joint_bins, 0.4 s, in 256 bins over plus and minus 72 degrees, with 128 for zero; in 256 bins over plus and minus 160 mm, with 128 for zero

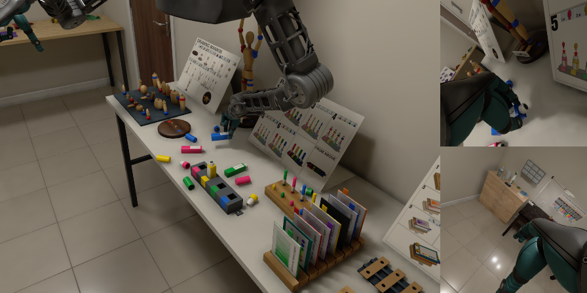R joints 45 36 -42 123 32 -101 52, 511 -141 1302, 0 0 -100, 100 0 0, 96, tips 15 -12 123, 23 106 124, 6 106 125, -10 40 66. L joints -11 38 -96 101 -11 -26 -28, -125 25 868, 18 -12 -98, 53 85 0, 18, tips 14 -28 124, 25 -60 126, 7 -62 125, -10 -40 60. Torso joints 632. Base. Camera 727 874 1585, -58 -61 -54, -73 68 1

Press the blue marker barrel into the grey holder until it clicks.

128 128 128 128 128 128 128 255 128 128 128 128 128 128 128 128 128 128 128 128 156 145 119 158 183 107 121 9 128 128 128 128 128 128 128 128 128 128 128 127 128 128 128 128
